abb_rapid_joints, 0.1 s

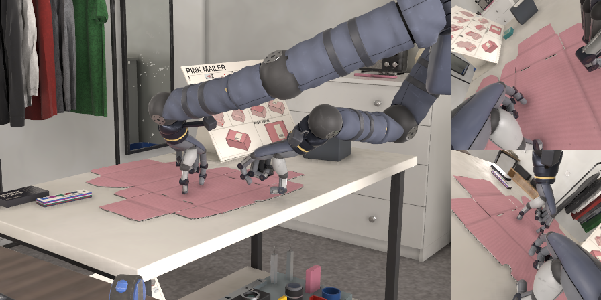R joints 26 -2 -69 90 -23 -87 73, 469 95 22, 22 -2 -98, 97 -9 22, 29, tips 16 16 107, 16 78 107, 6 44 74, -10 40 66, -21 39 60. L joints 63 7 -61 23 96 -70 -89, 642 88 17, 1 -1 -100, 1 100 -1, 46, tips 15 -4 124, 16 -87 125, 6 -44 72, -10 -40 64, -21 -39 58. Torso joints 718. Base. Camera -44 1423 413, 40 -89 -21, -91 -41 0
T_ROB_R: MoveAbsJ [26.2,-1.7,-68.6,90.4,-23.4,-87.1,72.8], vmax, fine, tool0;
T_ROB_R: g_MoveTo 29.4;
T_ROB_R: Set_thumb [16.0,16.2,106.8];
T_ROB_R: Set_index [16.2,77.6,107.4];
T_ROB_R: Set_middle [6.2,43.6,74.5];
T_ROB_R: Set_ring [-9.9,40.2,65.9];
T_ROB_R: Set_little [-21.4,39.4,60.0];
T_ROB_L: MoveAbsJ [63.2,7.1,-61.3,23.4,95.9,-69.9,-88.8], vmax, fine, tool0;
T_ROB_L: g_MoveTo 46.2;
T_ROB_L: Set_thumb [15.4,-4.0,124.1];
T_ROB_L: Set_index [15.8,-86.7,125.1];
T_ROB_L: Set_middle [6.1,-43.6,72.5];
T_ROB_L: Set_ring [-9.8,-40.2,64.4];
T_ROB_L: Set_little [-21.0,-39.3,58.0];
Set_torso [718.2];
Set_base [0.0,0.0,0.0];

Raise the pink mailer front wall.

T_ROB_R: MoveAbsJ [25.7,-1.6,-69.2,87.6,-25.0,-84.2,74.8], vmax, fine, tool0;
T_ROB_R: Set_thumb [16.6,16.1,107.3];
T_ROB_R: Set_index [16.1,77.9,107.7];
T_ROB_R: Set_middle [6.2,43.6,74.8];
T_ROB_R: Set_ring [-9.9,40.3,65.7];
T_ROB_R: Set_little [-21.1,39.4,60.2];
T_ROB_L: MoveAbsJ [64.8,1.4,-60.8,10.1,96.2,-69.4,-95.8], vmax, fine, tool0;
T_ROB_L: g_MoveTo 28.1;
T_ROB_L: Set_thumb [15.4,-15.0,124.1];
T_ROB_L: Set_index [15.8,-78.7,125.1];
T_ROB_L: Set_middle [6.1,-43.7,69.5];
T_ROB_L: Set_ring [-9.8,-40.2,61.4];
T_ROB_L: Set_little [-20.4,-39.3,56.1];
Set_torso [716.9];
